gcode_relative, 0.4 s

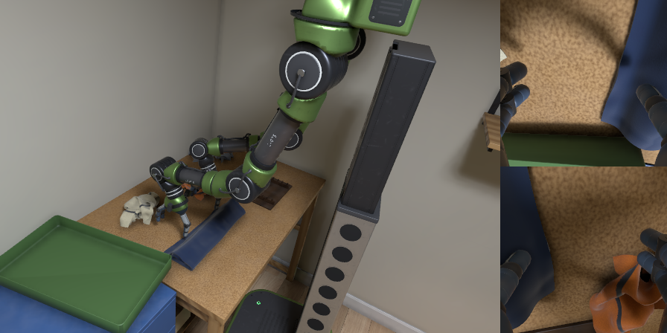R 456 -53 62, 14 -2 -99, 98 -13 14, 104, tips 0 -61 146, 12 60 147, -12 60 147. L 483 147 62, 14 -2 -99, -98 14 -14, 104, tips 0 61 146, 12 -60 147, -12 -60 147. Base. Camera -36 956 939, 25 -81 -52, -92 -37 13

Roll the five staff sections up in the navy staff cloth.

T1 G91 G1 X-30.2 Y3.7 Z18.7 A-0.6 B-3.9 C0.0 S105.1
T2 G91 G1 X-29.9 Y3.8 Z19.2 A-0.6 B-4.6 C0.0 S105.3
